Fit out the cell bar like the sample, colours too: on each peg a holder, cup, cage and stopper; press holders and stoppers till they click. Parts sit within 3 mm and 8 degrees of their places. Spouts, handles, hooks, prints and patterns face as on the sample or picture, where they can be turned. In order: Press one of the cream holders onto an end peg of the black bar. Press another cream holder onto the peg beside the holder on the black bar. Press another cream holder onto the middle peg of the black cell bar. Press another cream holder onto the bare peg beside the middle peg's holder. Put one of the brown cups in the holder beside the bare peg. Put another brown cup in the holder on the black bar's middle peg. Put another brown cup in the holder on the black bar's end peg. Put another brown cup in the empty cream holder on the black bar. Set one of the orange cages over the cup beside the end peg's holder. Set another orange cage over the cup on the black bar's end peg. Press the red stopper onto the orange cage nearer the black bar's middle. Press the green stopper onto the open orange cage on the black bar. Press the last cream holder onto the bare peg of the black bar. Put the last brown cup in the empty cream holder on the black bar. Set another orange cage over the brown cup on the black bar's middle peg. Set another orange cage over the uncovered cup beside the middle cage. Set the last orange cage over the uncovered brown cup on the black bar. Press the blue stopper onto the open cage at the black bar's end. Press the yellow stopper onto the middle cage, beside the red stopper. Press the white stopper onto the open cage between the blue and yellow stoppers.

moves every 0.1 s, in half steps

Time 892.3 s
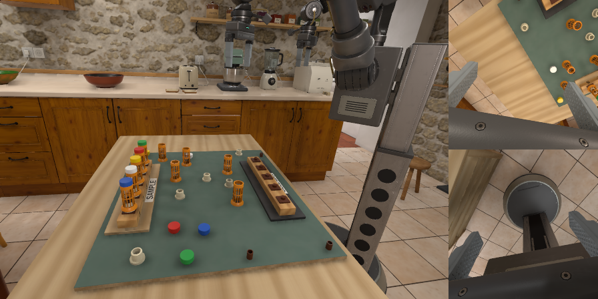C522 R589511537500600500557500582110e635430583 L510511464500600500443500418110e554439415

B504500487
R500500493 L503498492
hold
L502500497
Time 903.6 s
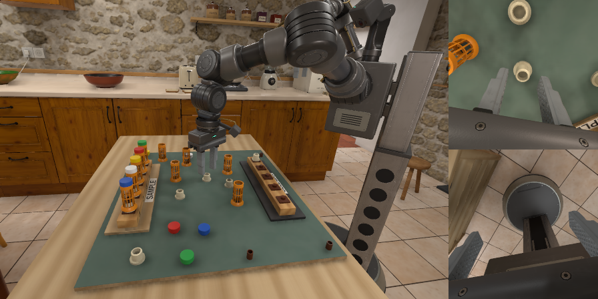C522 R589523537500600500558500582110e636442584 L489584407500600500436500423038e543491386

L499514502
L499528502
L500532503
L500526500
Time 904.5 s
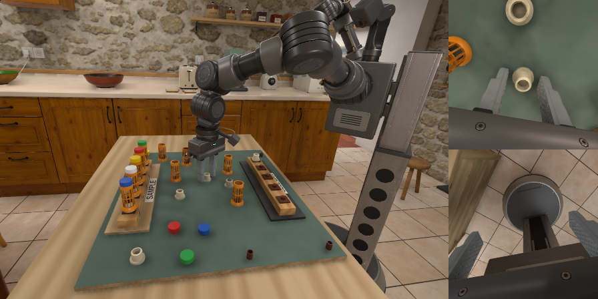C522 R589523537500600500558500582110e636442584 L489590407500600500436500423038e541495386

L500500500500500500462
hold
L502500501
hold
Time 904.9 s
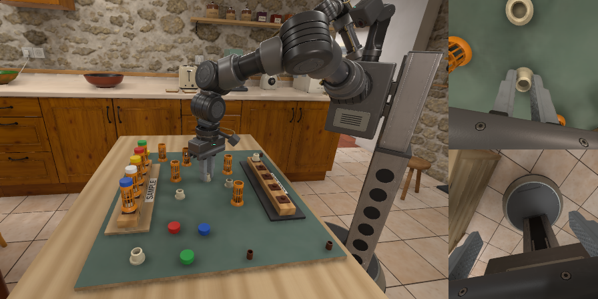C522 R589523537500600500558500582110e636442584 L489590407500600500436500423018e541495386

hold
hold
L503494500
L508482499
L528470495e525474489
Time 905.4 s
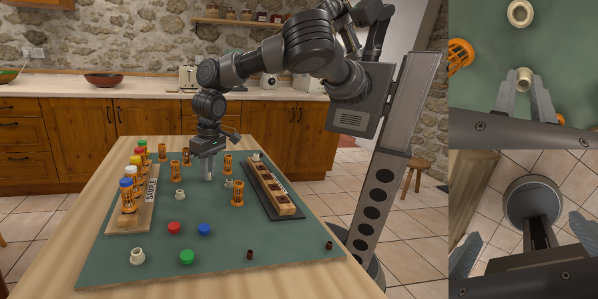C522 R589523537500600500558500582110e636442584 L490588407500600500436500423018e542494385

L559462493e549466473
L587462496e567460465
L605464501
L609470512
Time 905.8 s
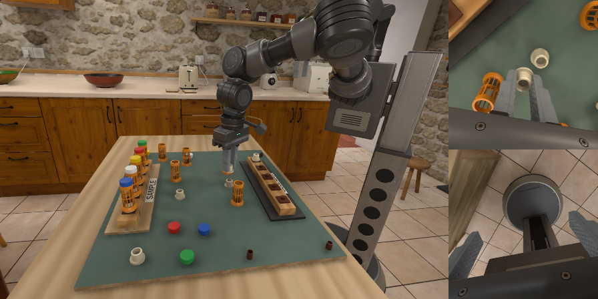C522 R589523537500600500558500582110e636442584 L509580407499600500436499423018e555486379

L609476527
L598482536
L582488539
L562496534
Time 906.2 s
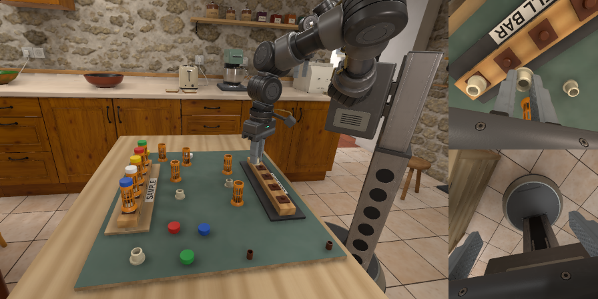C522 R589523537500600500558500582110e636442584 L528577414499600500436500423018e567479376

L538502522
L518504513
L506504505
hold
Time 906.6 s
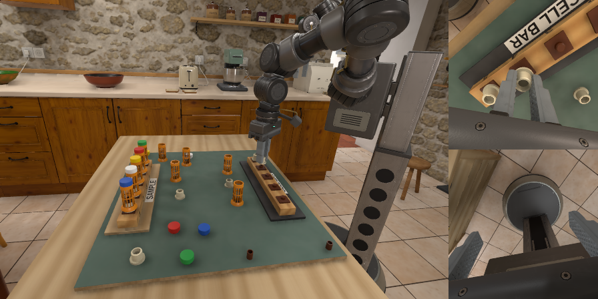C522 R589523537500600500558500582110e636442584 L532578416500600500436500423018e568479376

L502500501
hold
L499504502
L499510502
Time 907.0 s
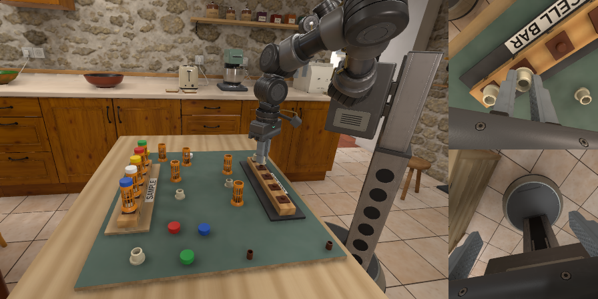C522 R589523537500600500558500582110e636442584 L532578417500600500436500423018e567479376

L500516500
L500518500
L500520500
L502522501
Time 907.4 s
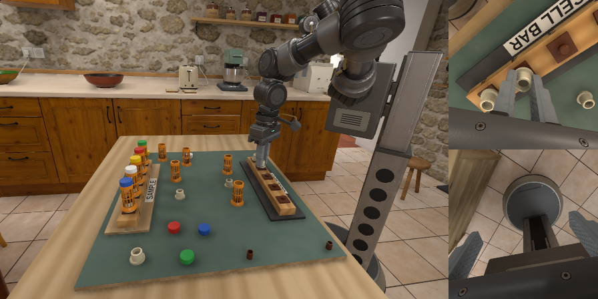C522 R589523537500600500558500582110e636442584 L532581417499600500436500423018e566481375

L502530501
L500534500
L500534500
hold
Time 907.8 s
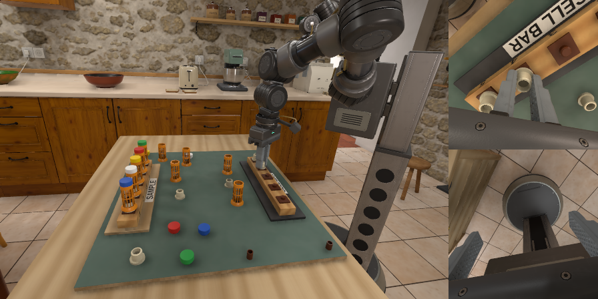C522 R590523538500600500558500582110e636442584 L532582417499600500436499423017e565482375

L500520500
L500506500
L500498500
hold
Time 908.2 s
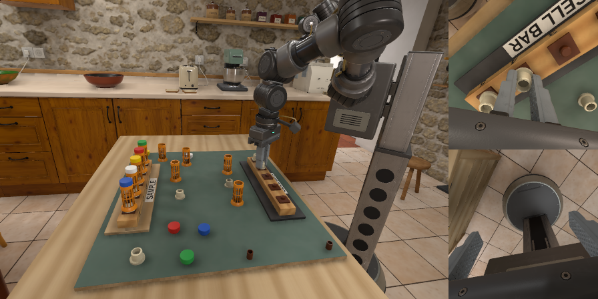C522 R589523537500600500558500582110e636443583 L532582417500600500436500423017e565482375

hold
hold
hold
L500496500500500500521
hold
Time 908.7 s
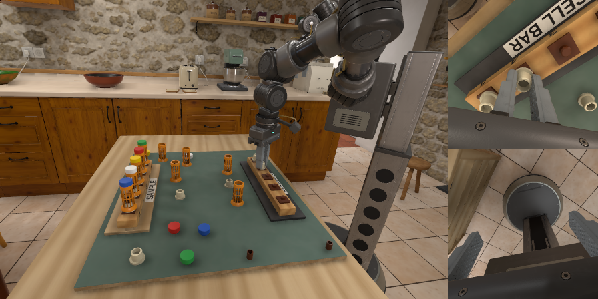C522 R589523537500600500558500582110e636442584 L532582417500600500436500423017e565482375

hold
hold
hold
hold
L500496500
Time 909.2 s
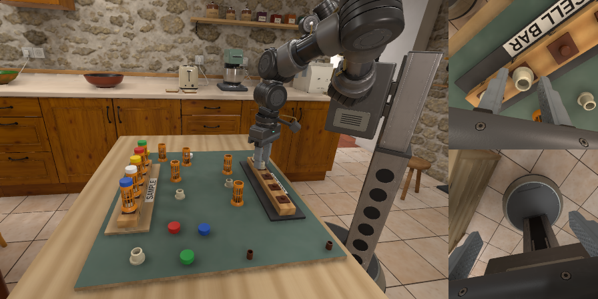C522 R589523537500600500558500582110e636442584 L531582416500600500436500423038e566481375

L502484501
L495474497
L481470489
L460476474
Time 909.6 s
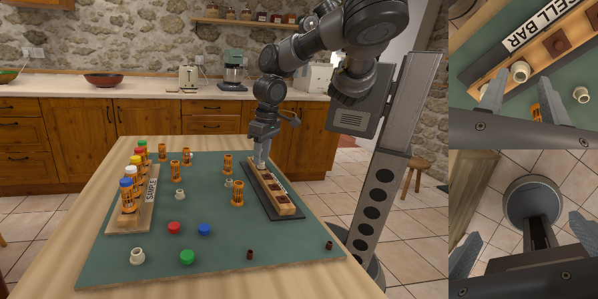C522 R589523537500600500558500582110e636442584 L530577415499600500436500423038e568479376

L439486458
L425502451
L420514447
L431524453
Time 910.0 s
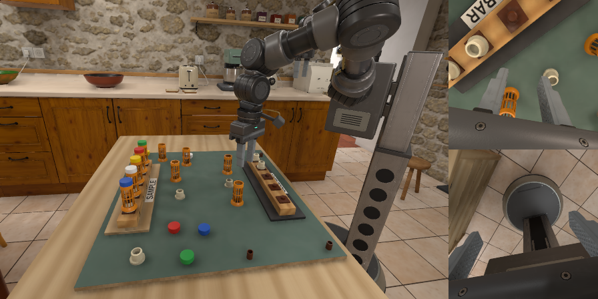C522 R589523537500600500558500582110e636442584 L515577406500600501436501423038e563481377

L445530463
L465530477
L482526487
L494518495
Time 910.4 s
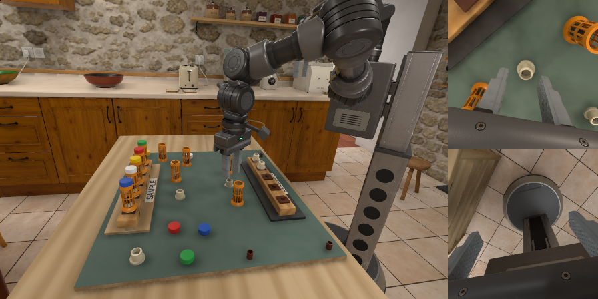C522 R589523537500600500558500582110e636442584 L507583400500600501436501423038e558486377

hold
hold
hold
hold
L498516499
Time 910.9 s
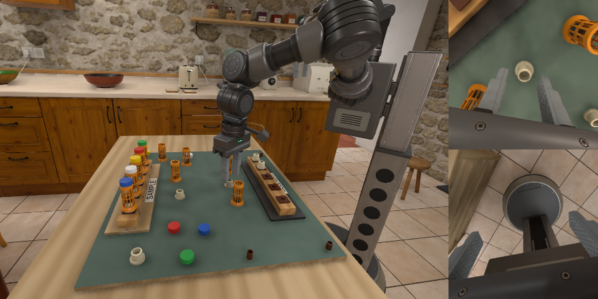C522 R589523537500600500558500582110e636442584 L507584400500600500436500423038e558487377

L498530499
L498532499
L498524499
L500514500
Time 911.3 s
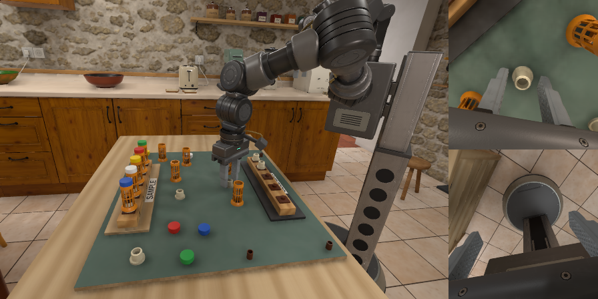C522 R589523537500600500558500582110e636442584 L506590399500600500436500423038e556490376

L502504501
hold
hold
L500500500498500499462
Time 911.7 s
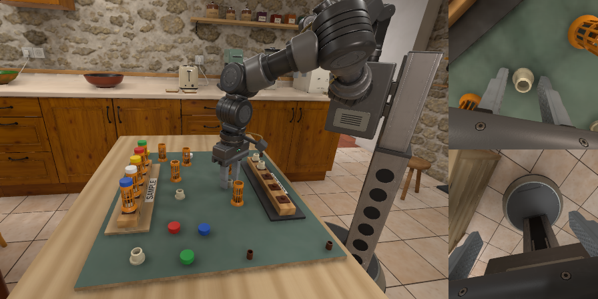C522 R589523537500600500558500582110e636442584 L506590399500600500436500423038e556491376

hold
hold
hold
hold
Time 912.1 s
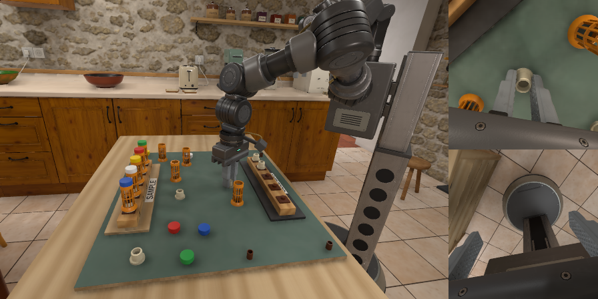C522 R589523537500600500558500582110e636442584 L506590399500600500436500423018e555491377

hold
L500496500
L503486502
L510476503
L536464504
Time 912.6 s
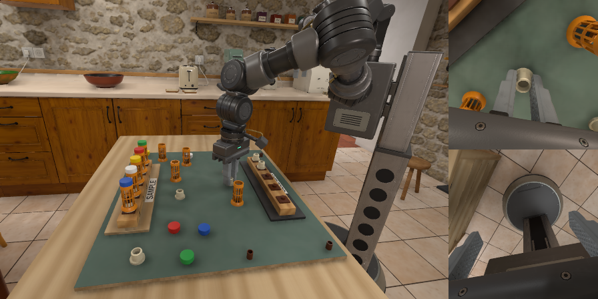C522 R589523537500600500558500582110e636442584 L507588400500600500436500423018e556489377

L563456505
L586454507
L593462508
L586474507
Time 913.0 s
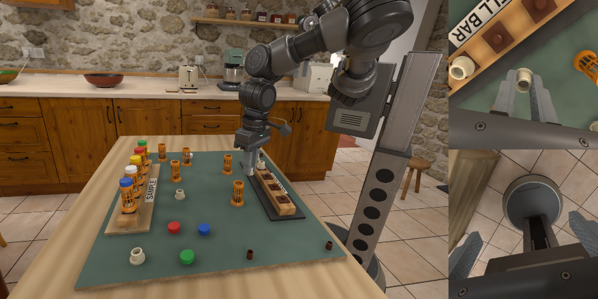C522 R589523537500600500558500582110e636442584 L523579401500600499436499423018e570479375

L569486507e551470497
L545498505e533482499
L528504503501500498500e516494499
L512504501
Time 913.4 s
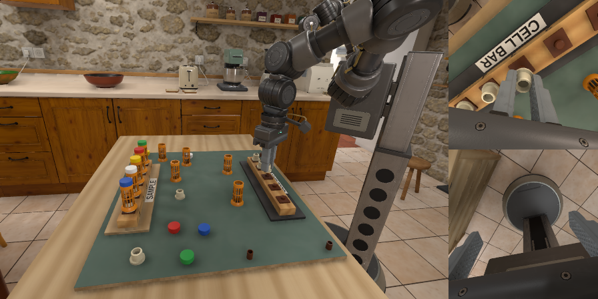C522 R589523537500600500558500582110e636443583 L534578402500600500436500423018e578475374

hold
hold
hold
L502508501
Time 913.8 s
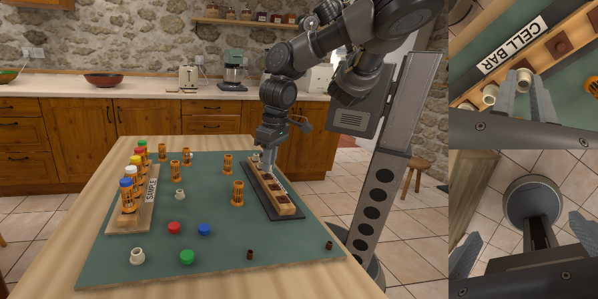C522 R589523537500600500558500582110e636442584 L534578402500600500436500423018e578475374

L502516501
L500520500
L500520500
L500520500
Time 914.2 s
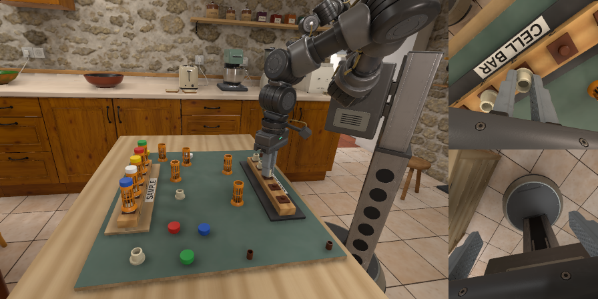C522 R589523537500600500558500582110e636442584 L534581402500600500436500423018e576477373

L500524500
L500530500
L500530500
L500530500
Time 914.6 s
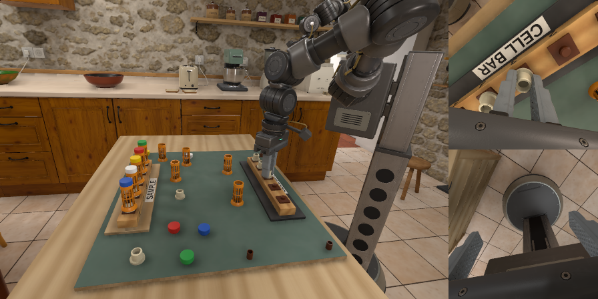C522 R590523538500600500558501582110e636442584 L534582402500600500436499423018e575478373

L500528500
L500514500
L500502500
L500498500
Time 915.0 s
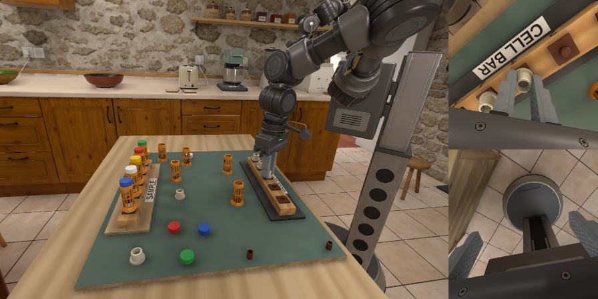C522 R589523537500600500558500582110e636443584 L534582402500600500436500423018e576478373

hold
hold
hold
L500498500500500500520
hold
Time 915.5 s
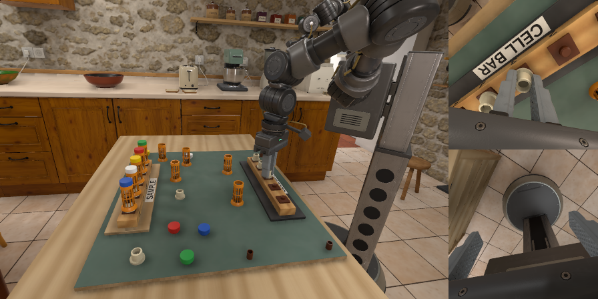C522 R589523537500600500558500582110e636442583 L534582402500600500436500423018e576477373

hold
hold
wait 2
L502498501
L502486501
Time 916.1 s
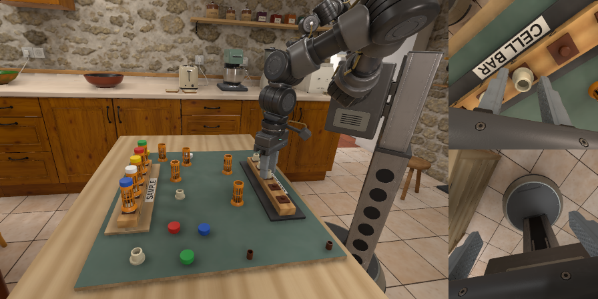C522 R589523537500600500558500582110e636442584 L534582402500600500436500423038e576477373

L497474500
L479466492
L456468486
L425482478
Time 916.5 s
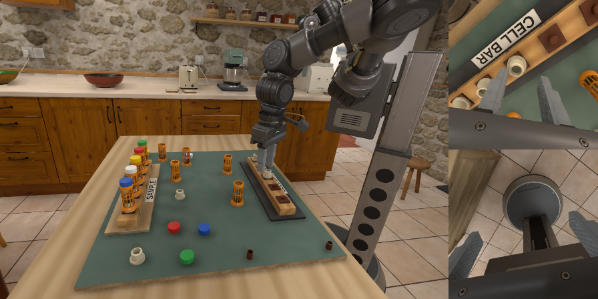C522 R589523537500600500558500582110e636442584 L530576401500600500436500423038e576474375

L401496470
L391508466
L390514465
L394516466
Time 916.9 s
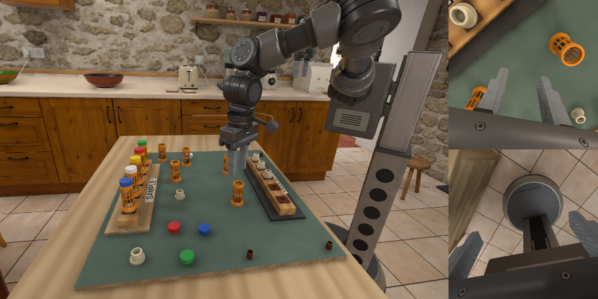C522 R589523537500600500558500582110e636442584 L508576394501600500436501423038e562480378

L395518469
L393522467
L396524467
L408522471
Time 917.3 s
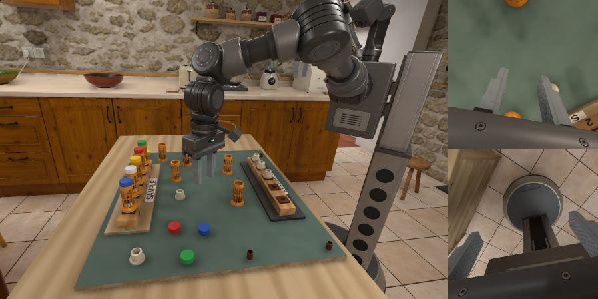C522 R589523537500600500558500582110e636442584 L486581387501600501436501423038e544489386

L424518475
L446512483
L465506490
L484502496
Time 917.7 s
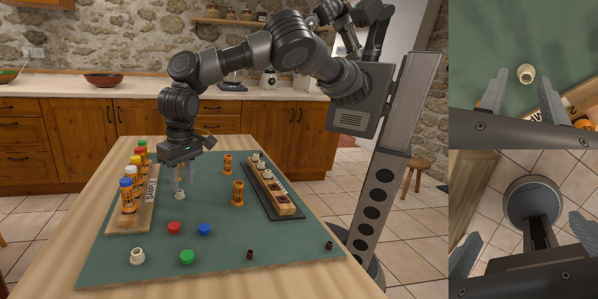C522 R589523537500600500558500582110e636442583 L474584383501600500436501423038e533493395

hold
hold
hold
L499514502
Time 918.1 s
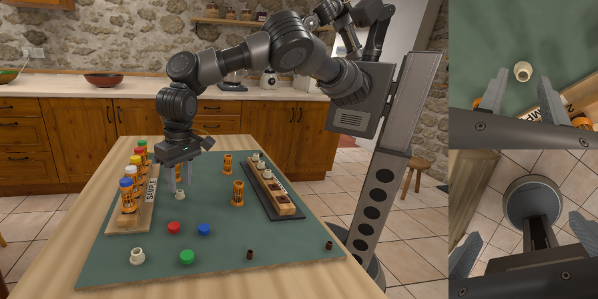C522 R589523537500600500558500582110e636442584 L473584383500600500436500423038e533494396

L499528502
L500532500
L500524500
L500514500
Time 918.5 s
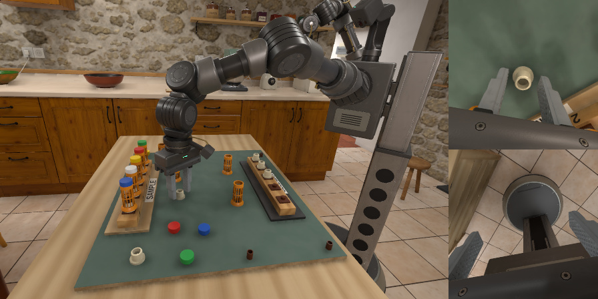C522 R589523537500600500558500582110e636442584 L473590383500600500436500423038e532497395

hold
hold
hold
L500500500500500500462
hold
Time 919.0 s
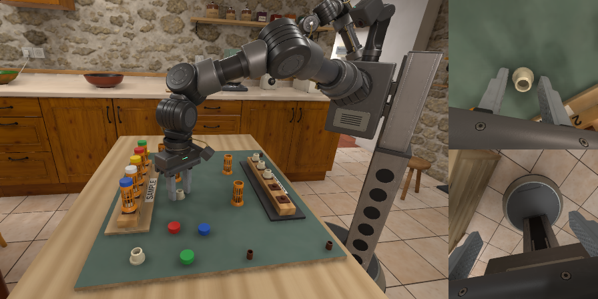C522 R589523537500600500558500582110e636442584 L473590383500600500436500423038e532497395

hold
hold
hold
hold
L502496501
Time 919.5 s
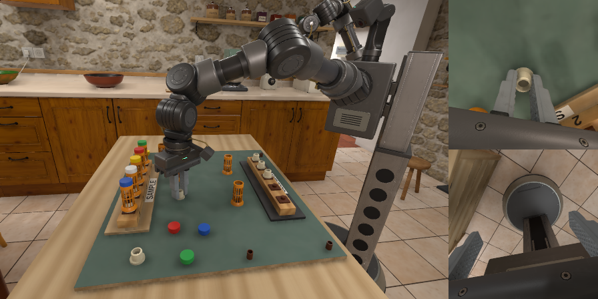C522 R589523537500600500558500582110e636442584 L473590383500600500436500423017e532497395

L504484501
L509470501
L530450502
L556438504
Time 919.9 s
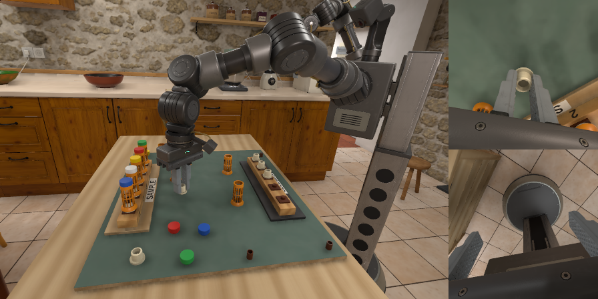C522 R588523537500600500558500582110e636442584 L475584383500600500436500423017e535493393

L577442506e574448452
L591452506e581444455
L601462506
L609468509
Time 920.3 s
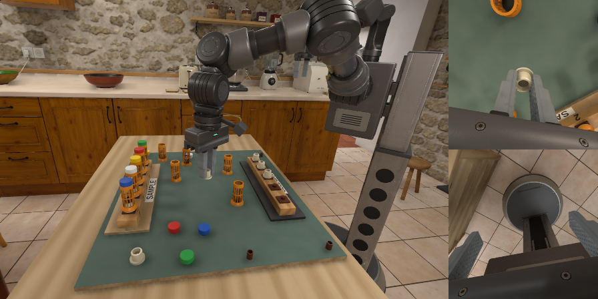C522 R589523537500600500558500582110e636443583 L490575384499600500436499423017e553483382

L616478510
L620484507
L617494508
L616502510
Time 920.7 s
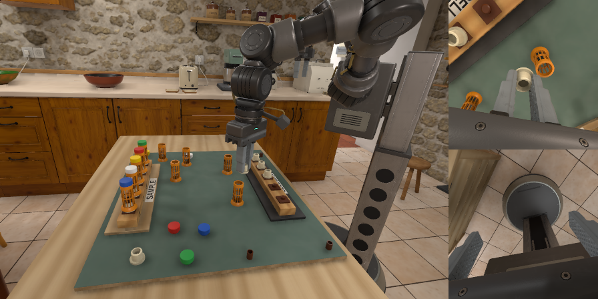C522 R589523537500600500558500582110e636443583 L517570386499600500436499423017e574477374

L605514509
L586526507
L558532505
L529530501
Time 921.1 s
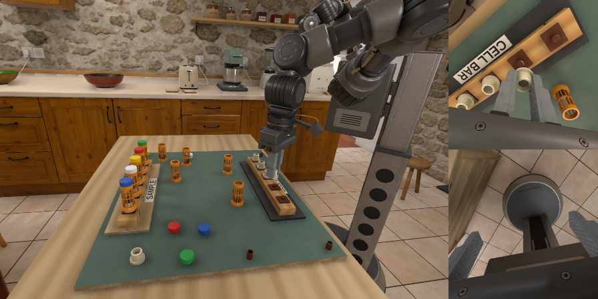C522 R589523537500600500558500582110e636443583 L535575388500600500436500423017e587476371

L510520500
L502508501
hold
hold
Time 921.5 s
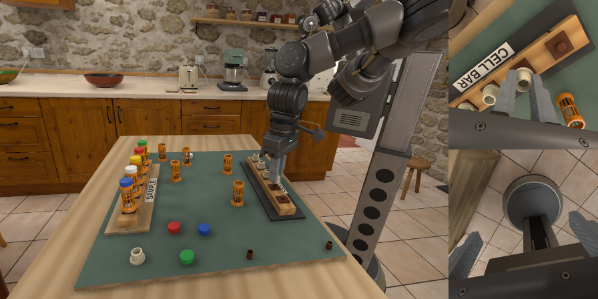C522 R589523537500600500558500582110e636443584 L537578388500600500436500423017e587477370

L500500500
L500508500
L500514500e496514492
L500518500
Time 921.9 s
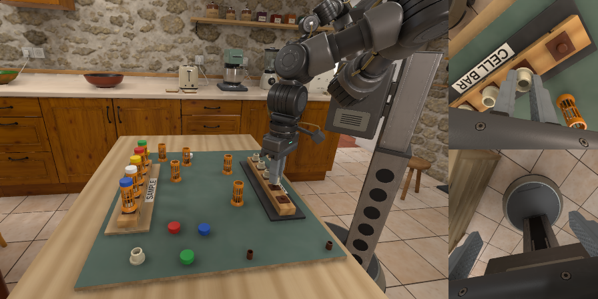C522 R589523537500600500558500582110e636442584 L537579388500600500436500423017e587479369

L500518500
L502520501
L502524501
L500528500
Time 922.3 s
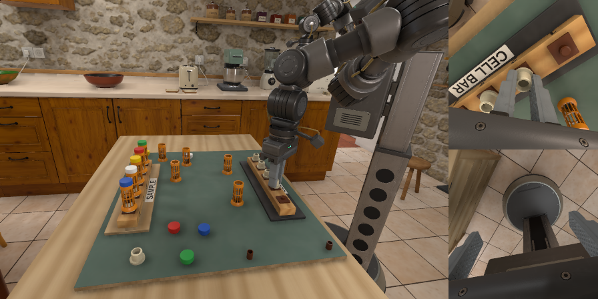C522 R589523538500600500558500582110e636442584 L537582388499600500436499423017e586481368

L500530500
hold
L500526500
L500514500
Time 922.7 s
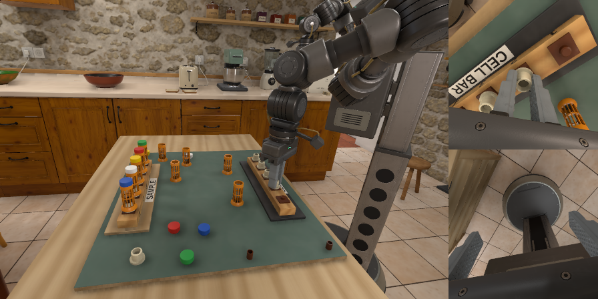C522 R589523538500600500558501582110e636442584 L537582388499600500436499423017e585481368

L500500500
L500498500
hold
hold
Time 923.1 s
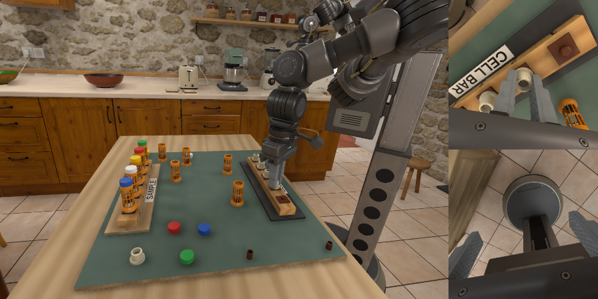C522 R589523537500600500558500582110e636442584 L537582388500600500436500423017e586480369

hold
L500498500500502500517
hold
L500498500500500500500
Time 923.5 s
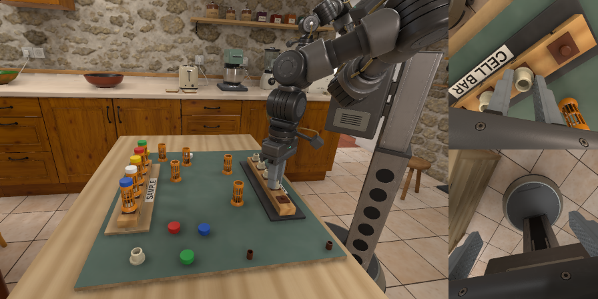C522 R589523537500600500558500582110e636442584 L536582388500600500435500424033e586480369

hold
L502498501
L502486501
L502472497
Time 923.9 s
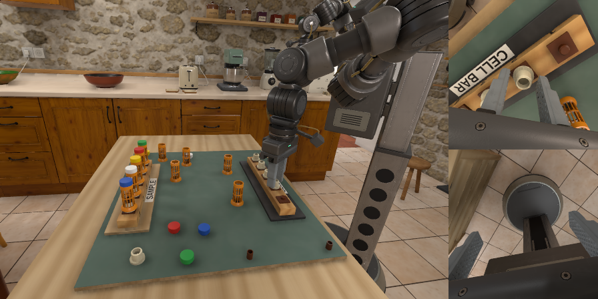C522 R589523537500600500558500582110e636442584 L537580388500600500436500423034e586480369

L510466480
L519470460
L530484431
L538500409
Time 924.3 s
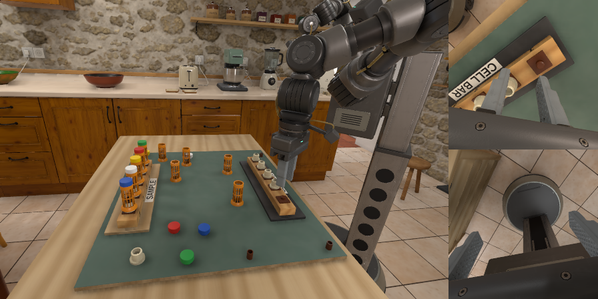C522 R589523537500600500558500582110e636442584 L541575377500600500436500424034e594476370

L542514400
L544522401
L543526398
L542526404
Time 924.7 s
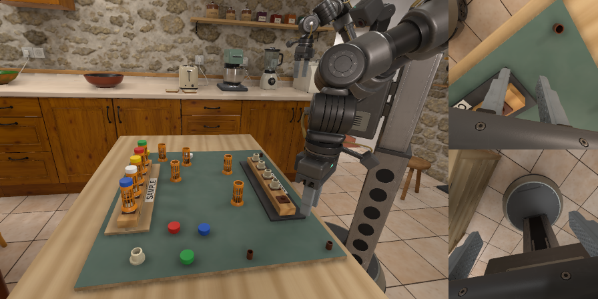C522 R589523537500600500558500582110e636442584 L551580356500600501436501424034e602478368

L536524415
L530522431
L521516454
L513510472
